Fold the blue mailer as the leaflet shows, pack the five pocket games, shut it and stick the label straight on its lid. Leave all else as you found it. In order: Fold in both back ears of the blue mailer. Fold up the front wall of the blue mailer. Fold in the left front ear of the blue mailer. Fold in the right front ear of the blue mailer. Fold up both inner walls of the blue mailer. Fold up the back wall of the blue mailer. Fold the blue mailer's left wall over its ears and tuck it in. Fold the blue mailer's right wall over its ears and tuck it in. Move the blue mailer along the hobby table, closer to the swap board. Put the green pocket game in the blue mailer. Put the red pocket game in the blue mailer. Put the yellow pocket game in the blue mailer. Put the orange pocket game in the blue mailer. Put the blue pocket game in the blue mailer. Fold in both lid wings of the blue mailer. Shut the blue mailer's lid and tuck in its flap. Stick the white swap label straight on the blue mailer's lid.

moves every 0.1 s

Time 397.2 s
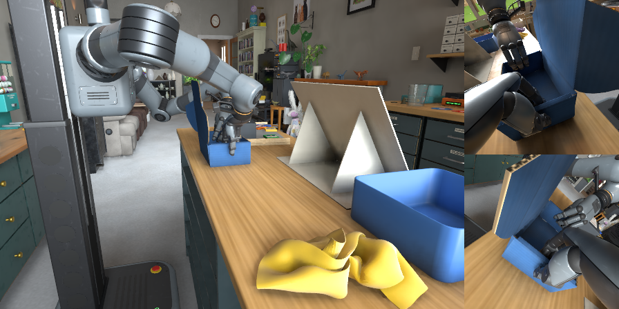C516 R501561476500600500470500595003t516538623i524558624m506557624r487557620e468486381 L485561525463593490473500596004t517466623i524447625m506446624r487445620e421542587

Lt506463482
Rt504528488i499483493m500489495r500497499 Lt504471488i498522488m500505498r500502499
R500501500500500500500t501510497i500494498m500496498r500499500 Lt501490497i499508497m500502499r500501500
Rt500499500i500501500m500501500r500501500 Lt500501500i500499500m500499500r500499500
Rt500499500i500501500m500501500r500501500 Li500499500
Rt500499500i500502500m500502500r500502500 Lt501501500i500498500m500498500r500498500
Rt500498500i500502500m500502500r500503500 Lt501501500i500498500m500497500r500497500
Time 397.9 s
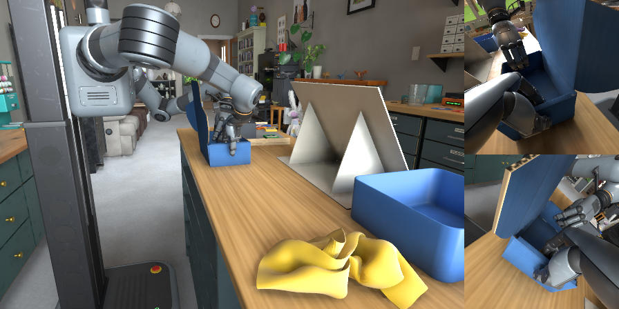C516 R501561476500600500470500595007t516535624i525560624m506559624r486558621e468486381 L485561525463592490473500596008t517469624i524445625m506445624r487444620e420542587

Rt500493500i501506500m500506500r499506500 Lt500505500i501493500m500493500r499494500
Rt501486499i501513500m500511500r499510500 Lt500510500i502484500m500488500r499490501
Rt501486499i501514500m500512500r499511500 Lt499513500i502482499m500485500r499486501
Rt500491500i501508500r499509500 Lt500511500i501486500m500486500r499488501
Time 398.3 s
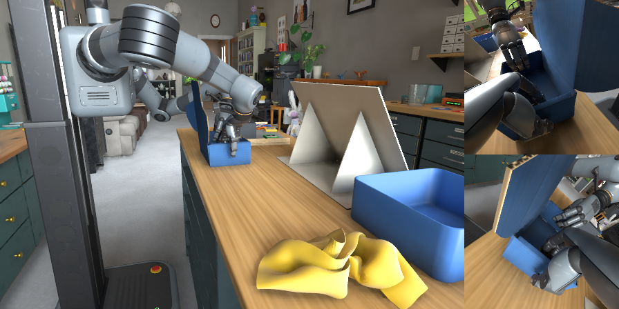C516 R501561476500600500470500595030t517524623i526571624m506569624r486568621e468486381 L485562525463592490473500596030t517478624i526431625m506433624r486434621e420542587

Ri500502500 Lt500505500r499490500
Lm500496500
hold
hold
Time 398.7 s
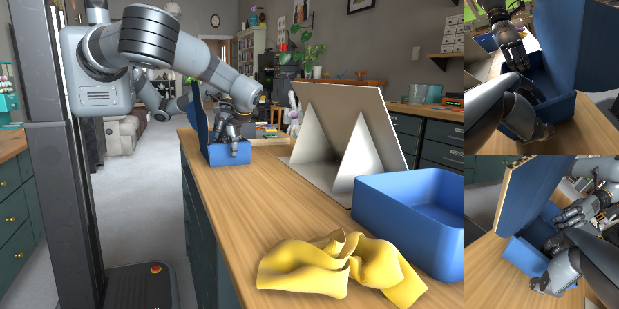C516 R501561476500600500470500595037t517520624i526574624m506573624r485573621e468486381 L485562525463592490473500596042t517483624i526424625m506424624r485424621e420542587

hold
hold
R499490500 L504491501
R499480500 L508481502
R500470500 L511471503
